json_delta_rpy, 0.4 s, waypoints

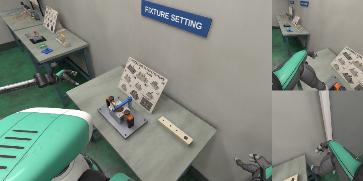R 437 -525 343, 59 49 -65, 64 -77 0, 44, tips 15 17 124, 24 76 125, 7 77 125, -10 40 66, -21 39 59. L 440 441 330, 63 -44 -64, -57 -82 0, 96, tips 15 12 123, 24 -106 124, 7 -106 125, -10 -41 66, -21 -39 59. Base. Camera -18 -306 963, 62 39 -68, 54 -84 0

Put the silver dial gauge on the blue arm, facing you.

{"done": true}
